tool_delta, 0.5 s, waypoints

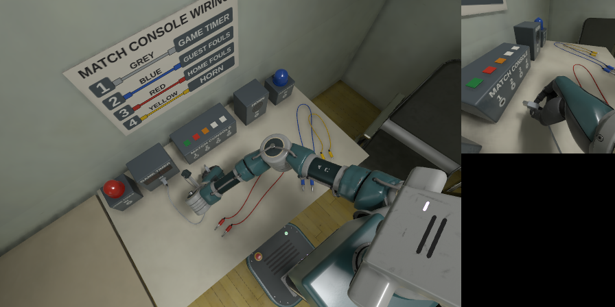R -134 964 316, -34 82 46, 81 0 59, 3, tips 16 33 124, 16 57 125, 7 45 64, -10 43 57, -21 42 52. Base. Camera 1042, -4 92 38, 100 4 0

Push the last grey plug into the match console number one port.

R515492538500500499497t500510497i501493498m500499500r500500500l500500500 B500500500
